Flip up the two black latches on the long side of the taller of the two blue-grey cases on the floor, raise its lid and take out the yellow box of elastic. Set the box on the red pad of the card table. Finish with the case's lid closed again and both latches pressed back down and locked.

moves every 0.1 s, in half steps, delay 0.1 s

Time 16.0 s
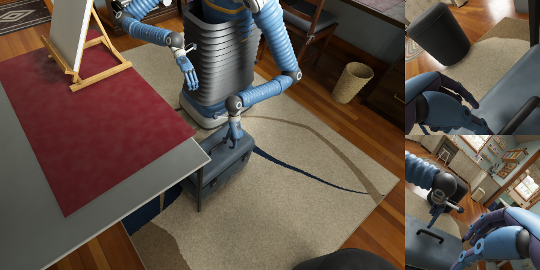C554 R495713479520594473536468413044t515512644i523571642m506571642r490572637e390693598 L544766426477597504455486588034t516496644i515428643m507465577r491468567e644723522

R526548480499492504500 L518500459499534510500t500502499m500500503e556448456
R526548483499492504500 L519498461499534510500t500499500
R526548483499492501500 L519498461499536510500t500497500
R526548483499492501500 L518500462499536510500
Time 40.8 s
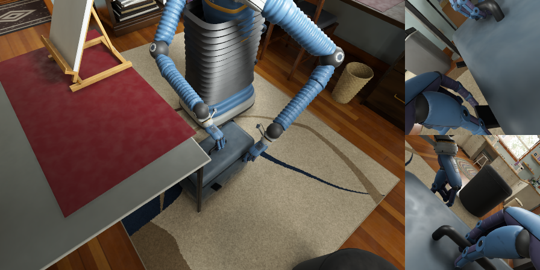C554 R531778430514598484564479426005t514526646i523547642m506545642r489550638e442712556 L580801422488599500576509565027t510488644i515430642m506462567r491464558e677682506

L515530487518496513500e495474434
L511526491518498513500e483542519
L507522495516500515500e475574558
L503518500512500514500e477558541
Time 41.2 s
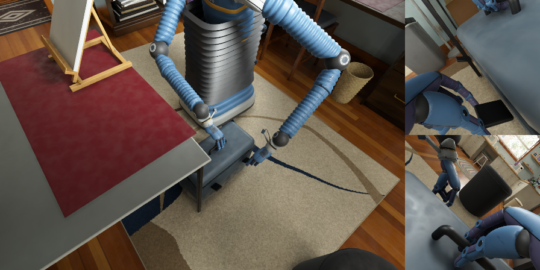C554 R530778430514598484564479426005t514526646i523547642m506545642r489550638e442713556 L583805420478597513574508566026t509487644i516430642m506462567r491464558e674685503

Le487526515
L495506506
L495506506
hold
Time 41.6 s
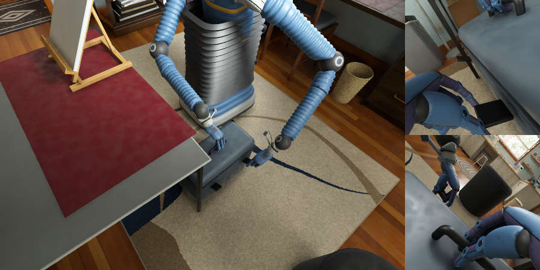C554 R530778430513598484564479426005t514526646i523547642m506545642r489550638e442712556 L583805419475596515574509567026t509487644i515430642m506462567r491464558e673687505

Lt508468500i502529489
Lt504485501i501514496
Lt499500500i500500501m500500499
Lt500501500i500499500m500500499
Lm500501500
Lt501499500i500500499m501500500
Lt501499501i501500500
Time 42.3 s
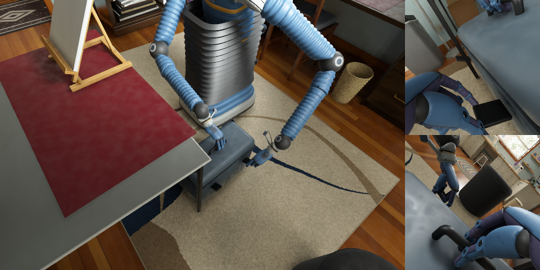C554 R530778430514598484564479426005t514526646i523547642m506545642r489550638e442712556 L582806420475596515574508567032t508491644i515427642m506462567r491464558e673688505

Lt501503500i500496500m500500501r500501501
Lt504504500i500495500m500503504r500502506
Lt505504499m500505507r500504508
Lm501502506r500503508
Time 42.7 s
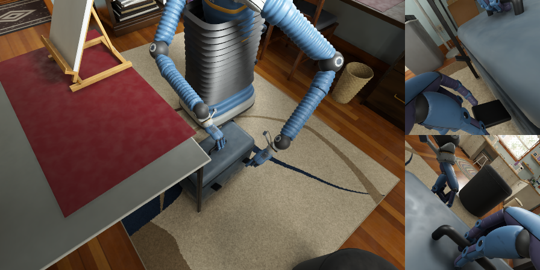C554 R530778430513598484564479426005t514526646i523547642m506545642r489550638e442712556 L582806420475596515574509567036t512495644i516423642m506463570r491466562e673688505

Lt502500500r500502506
L500498500m500500503r500500504
Rt503525497i496485493m500499499 L506484497501500501500m500500503
L512462489504500504500
